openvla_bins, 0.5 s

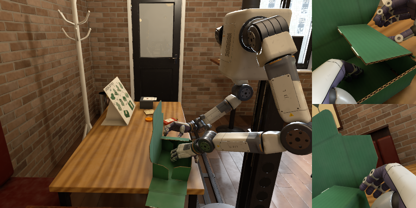R 85 174 1122, -49 56 -66, -82 -55 14, 44, tips 14 16 124, 21 75 125, 4 76 125, -12 77 122, -27 78 109. L 148 273 1024, 11 73 67, 93 16 -33, 96, tips 15 8 123, 21 -106 124, 4 -107 125, -13 -106 122, -29 -104 102. Base. Camera 1413, 0 -95 -33

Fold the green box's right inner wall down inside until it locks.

132 124 123 173 114 177 157 124 137 129 128 126 128 128 128 128 128 128 128 128 128 128 128 128 128 128 128 128 254 129 128 128 128 128 128 128 128 128 128 128 128 128 128 128 128 128 128
